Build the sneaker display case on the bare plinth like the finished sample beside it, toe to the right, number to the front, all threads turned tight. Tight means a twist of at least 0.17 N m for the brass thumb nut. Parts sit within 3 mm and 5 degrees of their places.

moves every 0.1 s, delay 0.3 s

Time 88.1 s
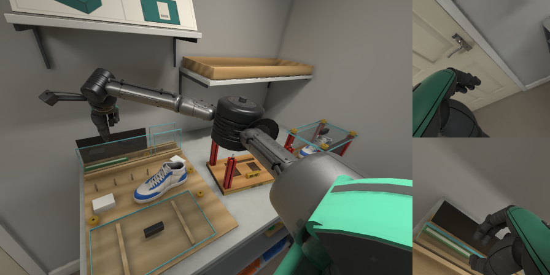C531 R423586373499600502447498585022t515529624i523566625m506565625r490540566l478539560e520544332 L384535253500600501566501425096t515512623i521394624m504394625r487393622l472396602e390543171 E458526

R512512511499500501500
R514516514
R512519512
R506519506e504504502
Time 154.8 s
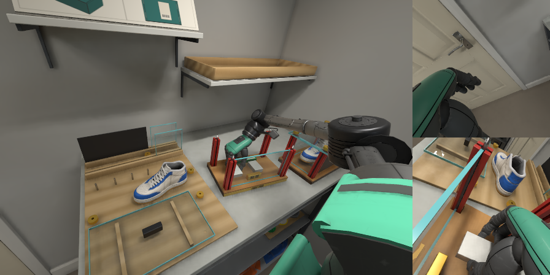C531 R539619380506598481406500467023t515521625i516571625m506545562r490542556l478542551e581546326 L384535253500600501566501425096t515512623i521394624m504394625r487393622l472396602e390543171 E458526

R500500500
hold
hold
Rt501507499i500494499
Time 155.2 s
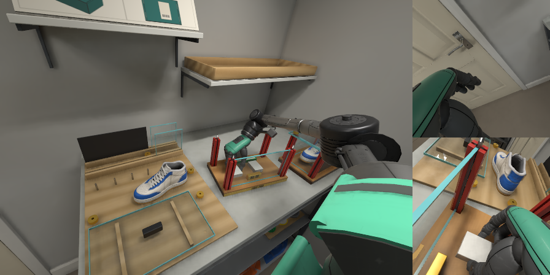C531 R539619380508597477406500467023t515520625i516570625m506545562r490542556l478542551e579547327 L384535253500600501566501425096t515512623i521394624m504394625r487393622l472396602e390543171 E458526

Rt499500500i500499500
Rt500499500i500501500
Rt500499500i500502500
Rt500498500i500502500
Rt500498500i500503500
R500499500t500494500i500507500m500499504r500500503l500499503
Rt500496500m500498507r500499504
Rm500499508r500497505l501498506
Rm500499507r500499506
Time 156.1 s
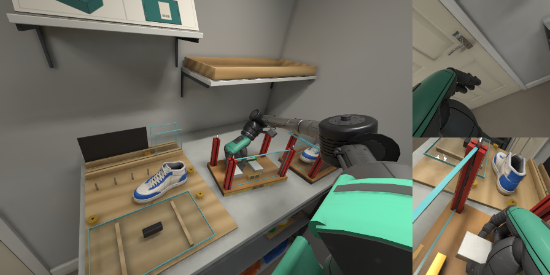C531 R539619380508597477406500467028t515517625i515574626m506545563r490542556l478542551e578547328 L384535253500600501567501425096t515512623i521394624m504394625r487393622l472396602e390543171 E458526

Rm500500505l500500503
Rr500501503l500500502
Rr500500502l500500502
Rm500500501
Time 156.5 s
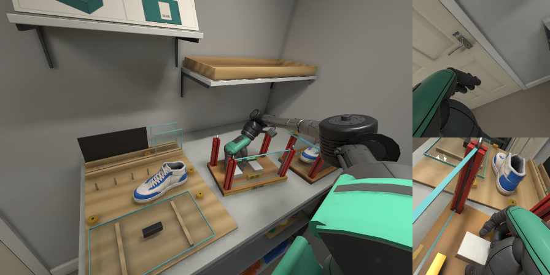C531 R539619380508597477406500467033t515513625i515579625m506543572r490540563l479539557e578547328 L384535253500600501567501425096t515512623i521394624m504394625r487393622l472396602e390543171 E458526

R500499500
Rr500500501
R500494500
R500487500
R500474499500496500500
R498459497501491501500
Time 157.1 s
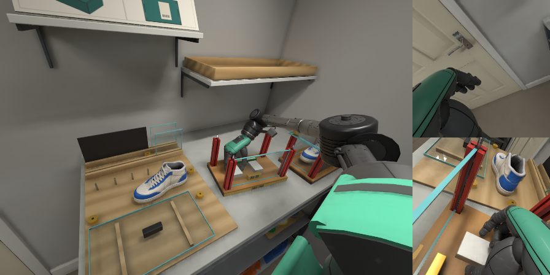C531 R539619380508597477406500467033t515513625i515579625m506543574r490540566l479540559e578547328 L384535253500600501566501425096t515512623i521394624m504394625r487393622l472396602e390543171 E458526

R496448494502486502500
R494445490502482502500e502485500
R491449487502480502500
R487454484502480502500
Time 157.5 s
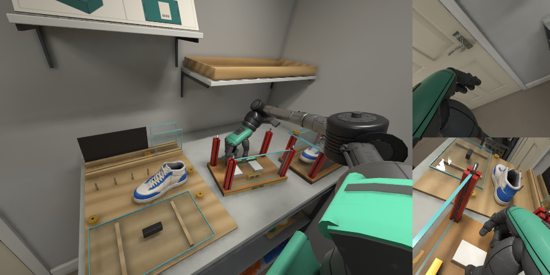C531 R538606380509597479408499460033t515513625i515579625m506543574r490540566l479540559e580545327 L384535253500600501566501425096t515512623i521394624m504394625r487393622l472396602e390543171 E458526

R484461480502480502500
R482467476502479502500
R480472474502479502500
R478477473502480502500
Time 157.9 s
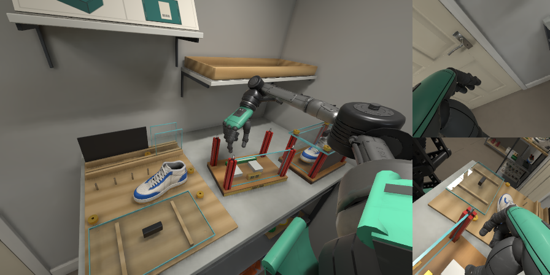C531 R535587375510598485422499437033t515513625i515579625m506543574r490540566l479540559e581540326 L384535253500600501567501425096t515512623i521394624m504394625r487393622l472396602e390543171 E458526

R476482472502480502500
R475487471502480502500
R474491472502480502500e492493503
R474495473502480502500e491493503
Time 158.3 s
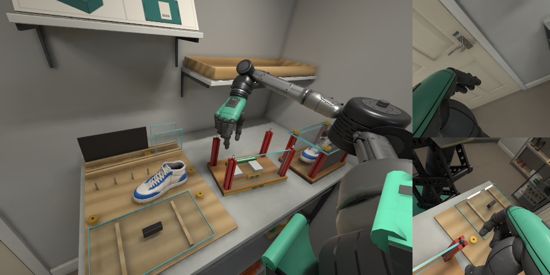C531 R526576365511599492443500418033t515513625i515579625m506543574r490540566l479540559e581538326 L384535253500600501567501425096t515512623i521394624m504394625r487393622l472396602e390543171 E458526

R474497475502480503500e488492505
R475501478501480502500
R474502482501480502500
R475505484502480502500
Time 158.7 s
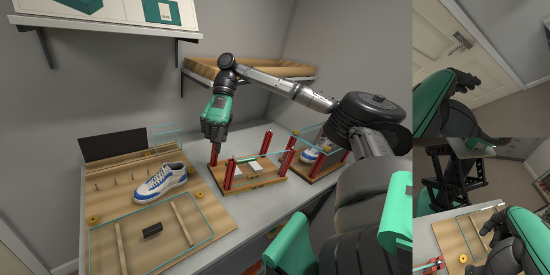C531 R516573354510600499469502405033t515513625i515579625m506543574r490540566l479540559e579535327 L384535253500600501566501425096t515512623i521394624m504394625r487393622l472396602e390542171 E458526

R475507487502480503500
R475507491502480503500
R475509496502480503500
R474509500503480503500
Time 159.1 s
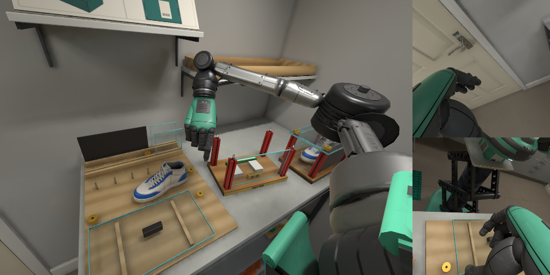C531 R506574346507600503496504400033t515513625i515579625m506543574r490540566l479540559e572533329 L384534253500600501567501425096t515512623i521394624m504394625r487393622l472396602e390543171 E458526

R474511505503480503500e469494506
R473511510503480502500
R472514515502480502500
R469517519502480502500
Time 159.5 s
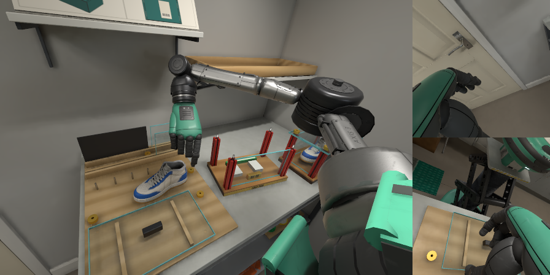C531 R496578345501600507524507403033t515513625i515579625m506543574r490540566l479540559e562532333 L384534253500600501566501425096t515512623i521394624m504394625r487393622l472396602e390543171 E458526

R468523522503481503500
R469531523503484503500
R477534518502488502500e469510499
R487529511
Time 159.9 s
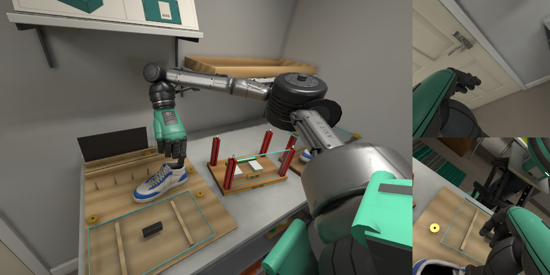C531 R483584352496599509549510414033t515513625i515579625m506543574r490540566l479540559e547531335 L384535253500600501567501425096t515512623i521394624m504394625r487393622l472396602e390543171 E458526

R495518505
R500509501501499500500
hold
hold
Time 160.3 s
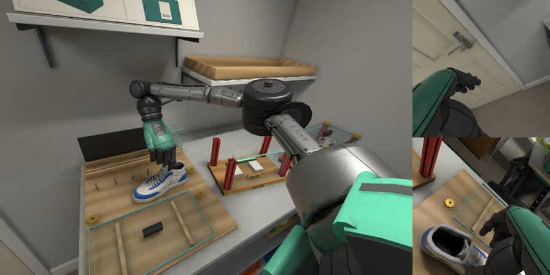C531 R475596358493599510561512421033t515513625i515579625m506543574r490540566l479540559e534535335 L384535253500600501567501425096t515512623i521394624m504394625r487393622l472396602e390543171 E458526

R500499500
hold
R500499500t500498500i500504501m500500504r500500501
Rt500490500i502512501m499503520r500498512l501498506
Rt500481500i504518500m498524542r498508537l501500526
Rt500478498i505522498m498555545r496544554l497523546
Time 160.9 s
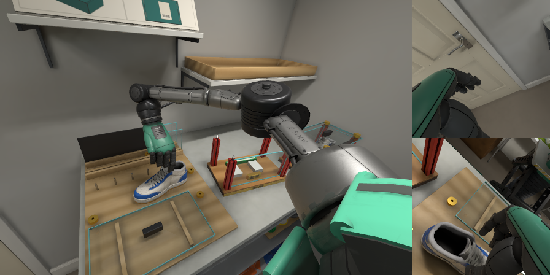C531 R475598358493599511561513422033t515513625i515579625m506543574r490540566l479540559e533536335 L384535253500600501566501425096t515512623i521394624m504394625r487393622l472396602e390543171 E458526

Rt500483498i504515498m499553531r497561543l492558540
Ri502508498m500540510r498553519l492560519
Rm500519500r501525502l496540500
Rr501514498l500515495
